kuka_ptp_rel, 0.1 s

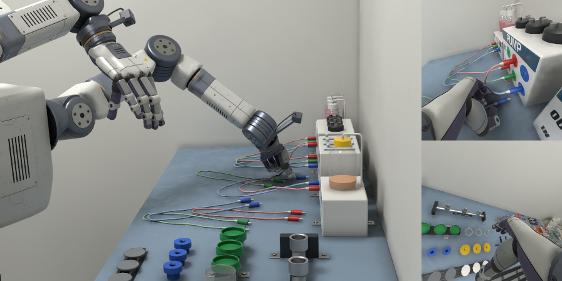R joints 124 8 -79 95 -91 101 -93, 445 77 345, 0 0 -100, 100 0 0, 96, tips 15 -12 123, 21 106 124, 4 106 125, -13 107 122, -28 104 102. L joints 12 108 -52 89 61 -60 151, 309 799 12, 32 28 -91, 66 -75 0, 6, tips 18 -32 106, 18 -61 108, 7 -43 74, -10 -40 66, -21 -39 60. Torso joints 624. Base. Camera 1346 -791 614, -62 74 -25, 77 63 -5

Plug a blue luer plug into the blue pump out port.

R: PTP_REL {A1 0.00, A2 -0.08, A3 -0.02, A4 -0.08, A5 -0.02, A6 -0.01, A7 -0.02}
L: PTP_REL {A1 -0.14, A2 -0.49, A3 -0.44, A4 -0.63, A5 -0.59, A6 1.24, A7 -0.47}
L: GRIP(6.1)
L: SET_index({index_x 0.0, index_y -0.1, index_z -1.0})
